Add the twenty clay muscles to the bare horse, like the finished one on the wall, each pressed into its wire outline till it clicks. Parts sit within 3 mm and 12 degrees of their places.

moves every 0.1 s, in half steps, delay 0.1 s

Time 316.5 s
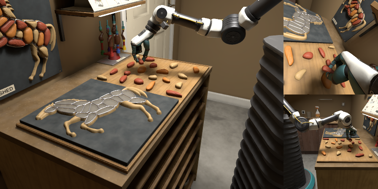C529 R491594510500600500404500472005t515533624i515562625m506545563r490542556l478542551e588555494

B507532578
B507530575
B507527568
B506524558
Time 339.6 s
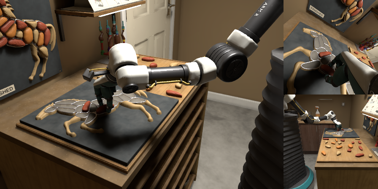C529 R463603424500600499438500579018t516524624i515570625m507544568r490542559l478541552e559561417

R503468499t499499500r500499505
R503472499
Rm500500501r500500502l501500502
Rr500500501
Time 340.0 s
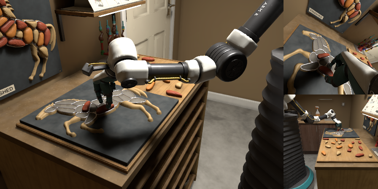C529 R463599424500600499438500579019t515523624i515571625m506543573r490540565l478539558e558561417

R503496499
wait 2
R490496503
R478496507502500501500
R470496510
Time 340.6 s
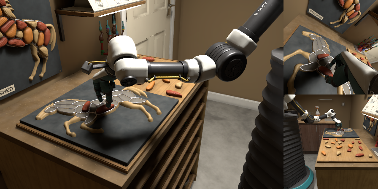C529 R463598424500600499438500579019t515523624i515571625m506543574r490540566l479539560e558561417

R473496509
R481500505500500500500
R490506503
R500522500
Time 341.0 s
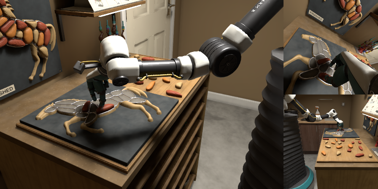C529 R457598426500600500438500579019t515523624i515571625m506543574r490540566l479539560e553557417

R504526500
R513508505
R521490512t502501501
R531488525
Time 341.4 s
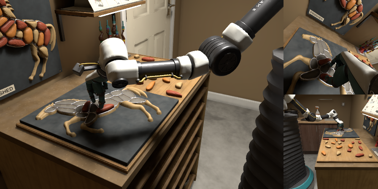C529 R457600425500600499438500579019t515523624i515571625m506543574r490540566l479539560e553556417

R538496530
R533516521
R516524508
R501508496t497501499
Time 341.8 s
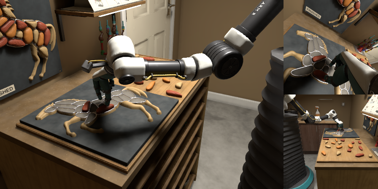C529 R462599430499600500438500579020t518522625i515571625m506543574r490540566l479539560e558561422

R493490491
R485488488t496500500
R484492487
R494516489
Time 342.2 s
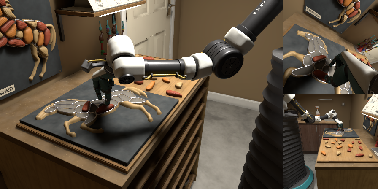C529 R461599429500600500438500579019t515523624i515571625m506543574r490540566l479539560e556560421

R500528494t501500500
R505532498
Rt505501500
Rt505500501
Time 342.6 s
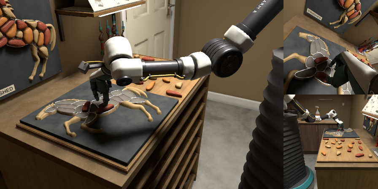C529 R460599428499600500438500579019t512523624i515571625m506543574r490540566l479539560e555558419

R503528499t505500501
R504516500t506500502
R505504498
R505492498t507500502
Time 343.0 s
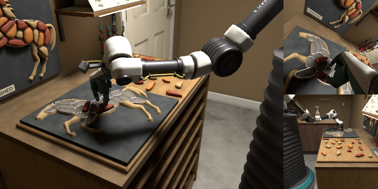C529 R460599428500600499438501578019t512523624i515571625m506543574r490540566l479539560e555558419

R504484495
R509484488502498501500
R516488481502494501500t498501499
R523498474502492501500t497500499
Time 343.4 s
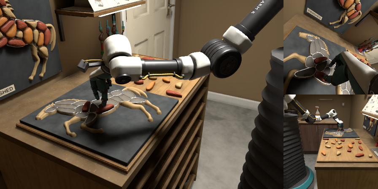C529 R460598428500600500438500578019t519523626i515571625m506543574r490540566l479539560e555559419

R522502476t497500499
R515512484500496500500
R507520492t499500500
R503522497
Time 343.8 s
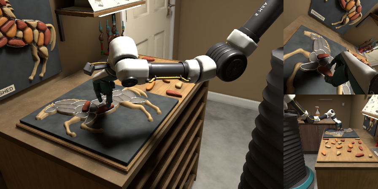C529 R464599424500600501435500576019t516523624i515571625m506543574r490540566l479539560e559561418

R503516499
R503506499
hold
hold
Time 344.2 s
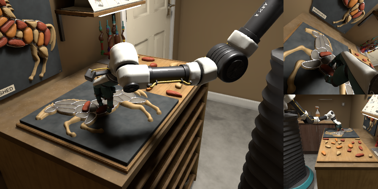C529 R464603424500600500434500576019t515523625i515571625m506543574r490540566l479539560e560562417

hold
Rt500506500i500495500
hold
Ri500495500
Rt500501500i500498500
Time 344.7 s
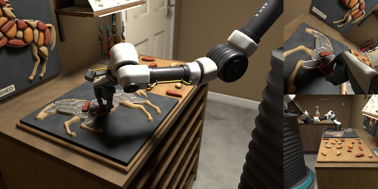C529 R464603424500600500434500575013t516528625i515568626m506543574r490540566l479539560e560562417

Rt500504499i501494499m500500499r500500499l500500499
Rt500508497i501490497m500500497r500500497l500500497
Rt500510497i501489497l501500497
Rm500500497r500500497
Rt501510498i502489497m500500497r500500497l501501497
R503492499m500500497
R503486499m500500497r500500497l500500498
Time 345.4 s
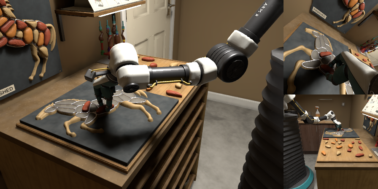C529 R464603424500600500434500576009t515531624i515566625m506543569r490540562l479539555e560562417

R503480499i501488497m500500497r500501497l500500498
R503468499
R503456497t500505499i501493499m500500497r500501498l500501498
R503458499i500498500m500501499r500501499l500501499
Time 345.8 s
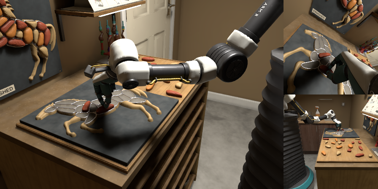C529 R464599424500600500434500575000t516538622i516557623m506543565r490541559l479540553e559562418

R503472499t499501500i500499500r500501499l500501500
Rt499493502i499506502m500500510r500499508l500499507
hold
hold
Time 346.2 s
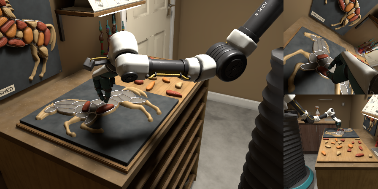C529 R464595424500600500434500575001t515535624i516560625m506543570r490540562l478539556e559561417

R503496499
hold
B500497496
B500490486
B501480472
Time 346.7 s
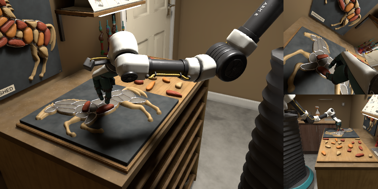C529 R464595424500600500435500576007t515531625i516563626m506543574r490540566l478539559e559561418

B501470458
B500461446
B500454437
B500449429
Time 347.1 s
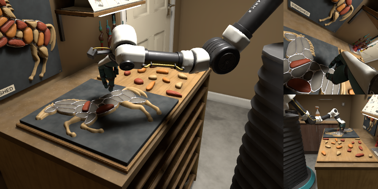C529 R465595451500600501443500582007t515531625i516563626m506543574r490540566l478539559e558561435

B499446425
B499446424
B499448427
B500452432
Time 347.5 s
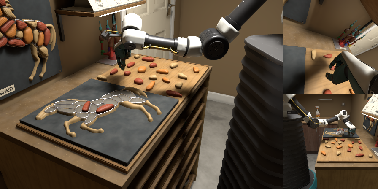C529 R475595504501600500461500592007t515531625i516563626m506544574r490540566l478539559e564561469

B500458441
B500466453
B500475465
B500485479
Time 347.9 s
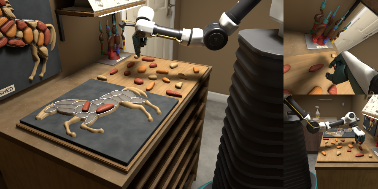C529 R492595545500600500478500597007t515531625i516563626m506544574r490540566l478539559e573561494

hold
hold
hold
hold
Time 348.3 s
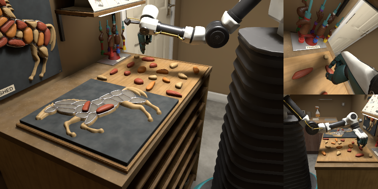C529 R497595553500600500481500598007t515531625i516563626m506544574r490540566l478539559e575561499

hold
hold
hold
hold
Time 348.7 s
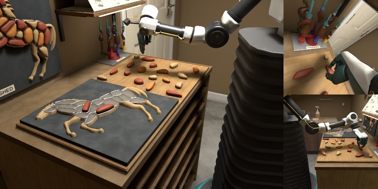C529 R497595553500600500481500598007t515531625i516563626m506544574r490540566l478539559e575561500

hold
R497496507500492500500t500491500i499509500
R494496521500482500500t500489500i499511500
R488496542502468501500
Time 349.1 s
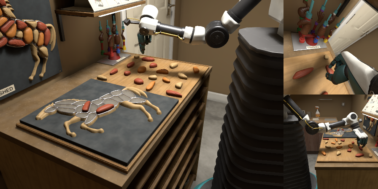C529 R496595553500600500480500598010t515529625i516565626m506544574r490540566l478539559e575561500

R484500554501458503500
R479510560499452502500
R479518560500450500500
R482520553500456500500
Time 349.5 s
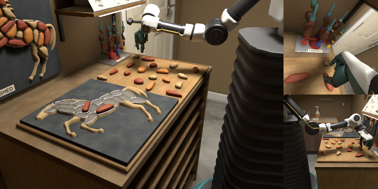C529 R493596563500600500457500590023t515521625i515574626m506544574r490540566l478539559e577560508

R485520544501464503500
R490516526501476503500
R495512513502486501500
R499506502
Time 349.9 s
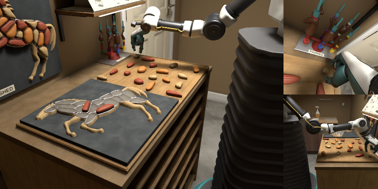C529 R490601572500600500436500577023t515521625i515574626m506544574r490540566l478539559e577556515

hold
hold
hold
R500504500499498502500
R498512499499496502500
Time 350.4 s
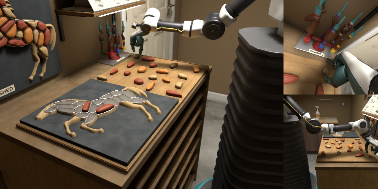C529 R489602572500600500434500575023t515521625i515574626m506544574r490540566l478539559e577556515

R498522499
R499524497500498500500
R501522496
R501514496
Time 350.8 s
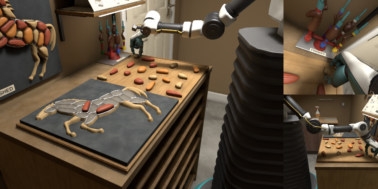C529 R489606573500600500433500574023t515521625i515574626m506544574r490540566l478539559e576556515

hold
hold
hold
Rt500507500i500494500
hold
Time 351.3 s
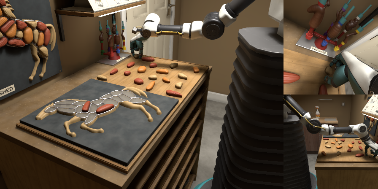C529 R489608572500600500433500574023t515521625i515574626m506544574r490540566l478539559e576556515

Ri500494500
Rt500505500i500493500
Rt500503499i500496499
Rt500507498i501492498m500500498r500500498l501500499
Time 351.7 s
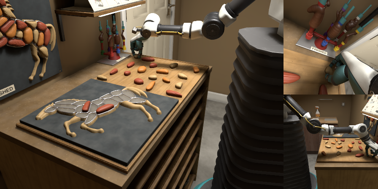C529 R489608572500600500433500574013t515528625i515567626m506544574r490540566l478539559e576556515

Rt501510497i502490497m500500497r500500497l501500497
R503486499m500500497
R503472497m500500497r500500497l501500497
R503460499m500500497r500500497
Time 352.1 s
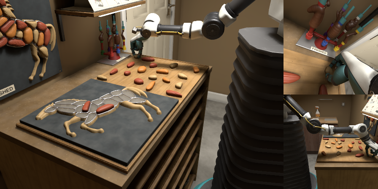C529 R489608572500600500433500574010t515529624i516565625m506544572r490540563l479539557e576556515

R501458496t501508498m500500497l500500498
R501464498m500500497r500500497l500500498
R501472498
R503484499m500500497r500501497l500501498
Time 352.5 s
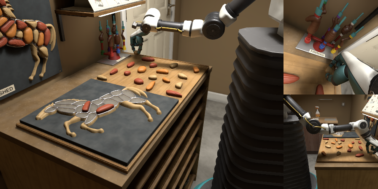C529 R489602572500600500433500574010t515529624i516565625m507544568r491540560l479539554e577556516

hold
Rm500500497
Rm500501498r499501499l500501499
hold
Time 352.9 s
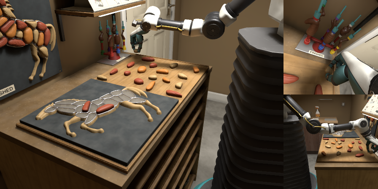C529 R489600572500600500433500574010t515529624i516565625m507544564r491541557l479540552e577555516

R501492492500494500500
R501486481500488500500m500500499r500501499l500501499
R501482460500476500500
R500478438500462500500
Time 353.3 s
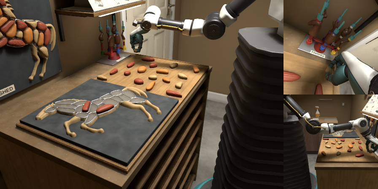C529 R489599571500600500429500571011t515529624i516565625m507545563r490542556l478542551e577556516

R500478416500450500500
R500476406500442500500
R500480399500438500500
R498480399500436500500
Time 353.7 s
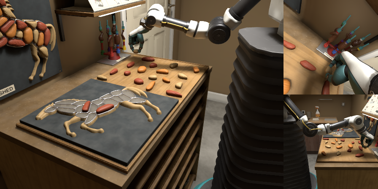C529 R489595555500600500410500544011t515529624i516565625m507545562r490542556l478542551e582560514

R499484397498434499500
R498486399498436499500
R499492403498440499500
R499496414500446500500
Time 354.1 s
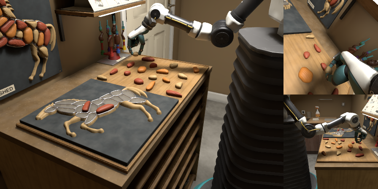C529 R488593537500600500400500504011t515529624i516565625m507545562r490542556l478542551e585563510

R499498425500454500500
R500498440497462501500
R500498455497472501500t502508498r500501500
R501498468498480499500
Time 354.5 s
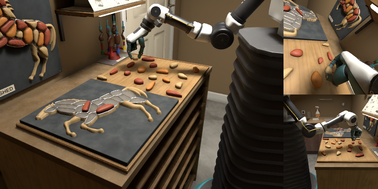C529 R488593523500600500403500475011t515529624i516565625m507545562r490542556l478542551e583564505

R501498481500488500500
hold
R501498496
hold
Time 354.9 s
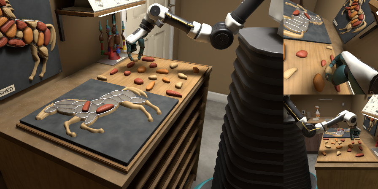C529 R488594520500600500405500467011t516529624i516565625m507545562r490543556l478542551e582564504

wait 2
B500501501
B502508509
B504521525
B506537543
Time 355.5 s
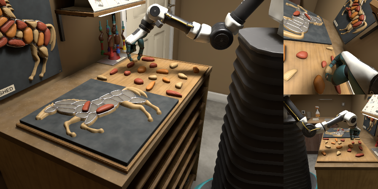C529 R487594518500600499406499466011t516529624i516565625m507545562r490543556l478542551e582564503

B507550557
B508559566
B508562570
B508558566
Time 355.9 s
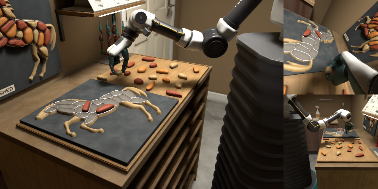C529 R469594473500600499413500451011t516529624i516565625m507545562r490543556l478542551e567564478

B507549557
B505536543
B503521525
hold
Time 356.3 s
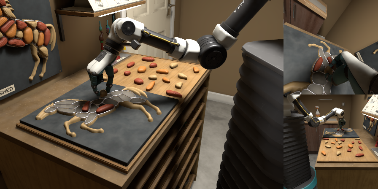C529 R461593432500600500421500439011t516529624i516565625m507545562r490543556l478542551e556564451

hold
hold
hold
hold
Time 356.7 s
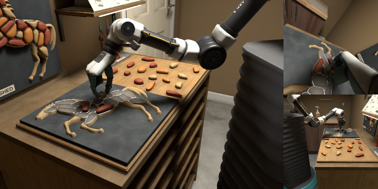C529 R461594433500600499421499438011t516529624i516565625m507545562r490543556l478542551e555564448

hold
hold
hold
hold
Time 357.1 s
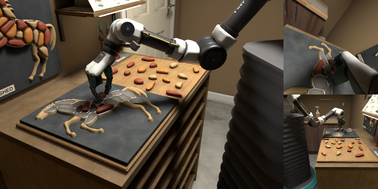C529 R460594431500600500421500438011t516529624i516565625m507545562r490543556l478542551e555564448

hold
hold
R501502492
R500506489502500501500
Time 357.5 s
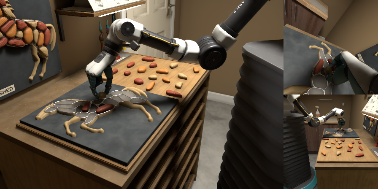C529 R460594432500600499421500438011t516529624i516565625m507545562r490543556l478542551e555564448

R502510490
R502508494
R503506499
hold
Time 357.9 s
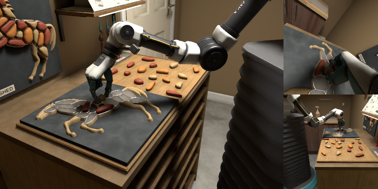C529 R460596430500600500421500438011t516529624i516565625m507545562r490543556l478542551e555564446

R503498499
hold
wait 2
R500506500
R500516500
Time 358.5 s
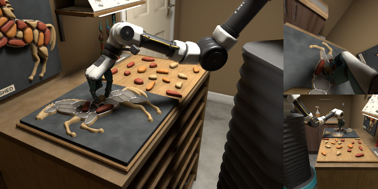C529 R460596431500600500421500438011t516529624i516565625m507545562r490543556l478542551e555564446

R502524501
R503524499
R503518499
R501512498
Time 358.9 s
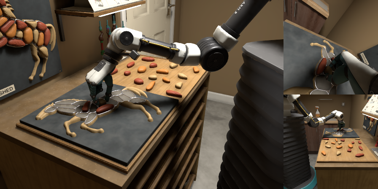C529 R460601431500600500421500438011t516529624i516565625m507545562r490543556l478542551e556565446

hold
hold
hold
hold
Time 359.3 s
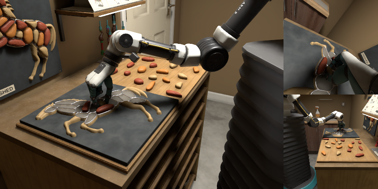C529 R460603431500600500421500438011t516529624i516565625m507545562r490543556l478542551e556565446

Rt500504499i500496499
Rt501500500i500499500
Rt500498500i500502500
Rt500496500i500504500
Rt500496500i500504500
Rm500500501r500500501l500500501
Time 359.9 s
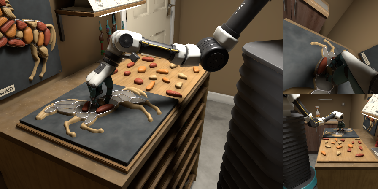C529 R460603431500600500421500438014t515527624i515567625m507545562r490543556l478542551e556565446

Rt500498500i500502500m500499506r500500503l500498504
Rt500498500m500499508r500499504l500499503
R503490499m500499507r500498507l500499504
R503478499m500500506
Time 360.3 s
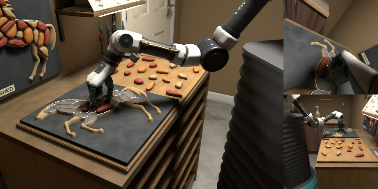C529 R460603431500600500421500438019t515524624i515571625m507543568r490542559l478541554e556565446

R503470499m500500502r500500503l501498504
R503470499m500500502r500500502
R503478499l501499503
Rm499500502
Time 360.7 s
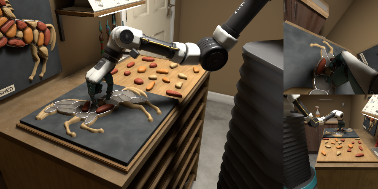C529 R460599431500600500421500438019t515523624i515571625m507543573r490541564l478539558e556565446

Rr500499501
hold
hold
R493496491
R485496483
